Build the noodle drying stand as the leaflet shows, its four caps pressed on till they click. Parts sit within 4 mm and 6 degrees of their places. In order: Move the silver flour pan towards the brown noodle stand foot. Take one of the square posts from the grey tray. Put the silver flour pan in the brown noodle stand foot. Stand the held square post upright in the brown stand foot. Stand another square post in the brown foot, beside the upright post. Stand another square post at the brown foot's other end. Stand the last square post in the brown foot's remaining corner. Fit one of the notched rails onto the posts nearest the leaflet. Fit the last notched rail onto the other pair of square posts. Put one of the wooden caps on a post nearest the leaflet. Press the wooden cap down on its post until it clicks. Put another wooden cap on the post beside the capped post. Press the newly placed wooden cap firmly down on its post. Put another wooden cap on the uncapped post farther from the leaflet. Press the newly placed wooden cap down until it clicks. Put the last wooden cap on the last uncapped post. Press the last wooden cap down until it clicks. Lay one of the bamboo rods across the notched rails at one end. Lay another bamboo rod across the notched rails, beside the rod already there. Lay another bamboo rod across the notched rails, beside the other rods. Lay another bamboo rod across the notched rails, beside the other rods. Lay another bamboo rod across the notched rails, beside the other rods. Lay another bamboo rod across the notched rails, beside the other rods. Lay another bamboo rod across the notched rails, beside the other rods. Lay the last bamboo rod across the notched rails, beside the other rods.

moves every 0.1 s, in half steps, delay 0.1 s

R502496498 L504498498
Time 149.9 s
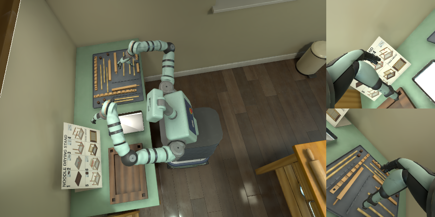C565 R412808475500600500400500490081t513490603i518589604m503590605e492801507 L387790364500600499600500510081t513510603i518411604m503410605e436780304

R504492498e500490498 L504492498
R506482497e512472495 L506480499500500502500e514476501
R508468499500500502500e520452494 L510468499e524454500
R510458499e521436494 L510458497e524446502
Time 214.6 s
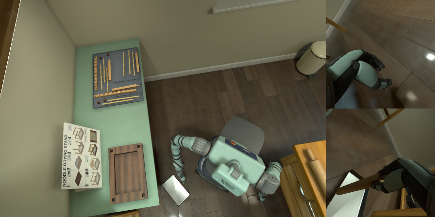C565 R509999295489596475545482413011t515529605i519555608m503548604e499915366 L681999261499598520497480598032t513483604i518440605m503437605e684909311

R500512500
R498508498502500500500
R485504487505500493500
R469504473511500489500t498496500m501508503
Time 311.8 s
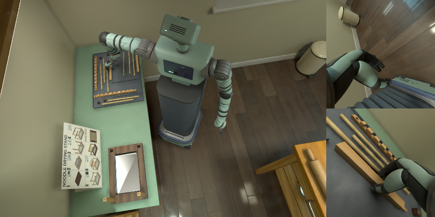C565 R359871517500600500401500487016t513525606i517553605m503553607e387759498 L590936405461591511419472448030t513482604i517439605m503440605e589825423

Rt501520493i500491498m500503497
hold
hold
Rt498502499i500495499m500496502
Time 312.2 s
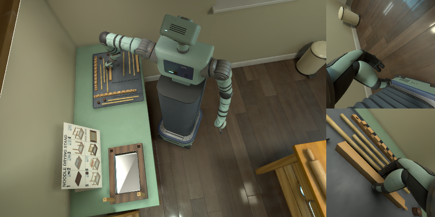C565 R359871517500600500401500487016t513528605i518555606m503557604e387759498 L590937405461591511419472448030t513482604i517439605m503440605e589825423

Rt498502498i500492497m500493502
Rm501490501
Rt498506497m501491500
R502496498t499511497m501492499
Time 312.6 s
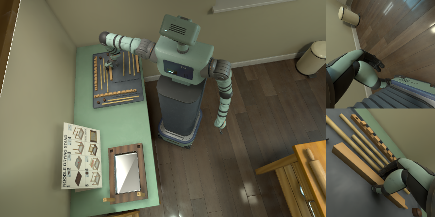C565 R359871517500600500401500487016t511524605i518552605m504553607e387759498 L590936405461591511419472448030t513482604i517439605m503440605e589825423

R504490498t501516496m500494497
R504478496
R502464498t501509500m499506498
R502452498t501511499m498508498
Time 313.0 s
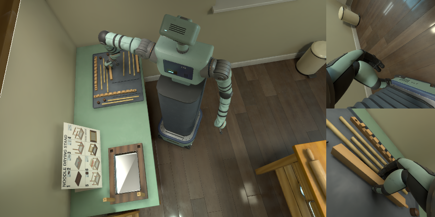C565 R359868516500600500401500487015t511525605i518553605m504554607e386757498 L590936405461592511419472448030t513482604i517439605m503440605e589825423

R502446498t502514498m498509497
R500464498t504517496i500494498m499502498
Rt505517494m501496500
Rt505515493i499492497m501494501
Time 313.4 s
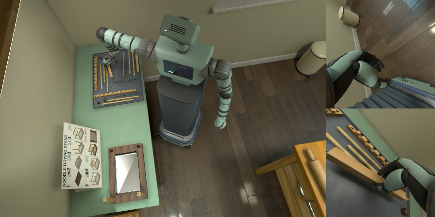C565 R359860516500600500401500487017t510529605i519556606m502561604e386748498 L590936405461591511419472448030t513482604i517439605m503440605e589825423

hold
R502492496498500500500t501498499m501490500
R502474478488508499500t500496500m502486499
R502454458478516498500m502486498
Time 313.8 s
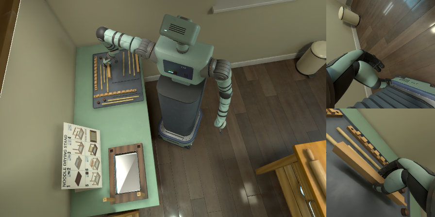C565 R359859516500600498401500488016t512527604i518555605m503556606e386748498 L590936405461592511419472448030t513482604i517439605m503440605e589825423

R500440440468522497500t500503500m501487496
R501434426458526498500t501511499m500492495
R500440416451528497500t500514498i500499499m499499496
R501450409449530493500
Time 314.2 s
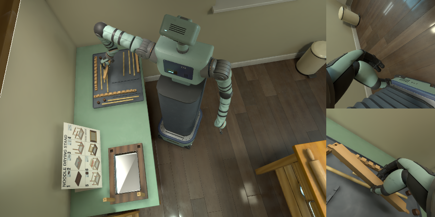C565 R359847501499596472400500506016t513521606i518549603m505549605e387737496 L590936405461591511419472448030t513482604i517439605m503440605e589825423

R501460407447532491500
R501468405445532491500i500496499m499506502
R503474405445532489500m499508503
R505476407444530487500t501509498m498508504
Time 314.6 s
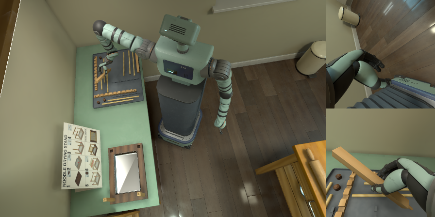C565 R358838479493577437405514528017t512525606i518553604m503555605e388731494 L590936405461591511419472448030t513482604i517439605m503440605e589825423

R505478407444528485500i499494498m499504502
R507482409444528483500t503507499m500497500
R507482409446528483500m501495498
R507482409446526481500
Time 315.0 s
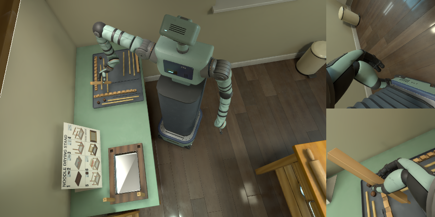C565 R359833458483546413416539537018t511525606i518553604m502559607e387734493 L590936405461591511419472448030t513482604i517439605m503440605e589825423

R507484409446526479500
R509486411445524477500
R511486412447522477500
R511486410447522475500
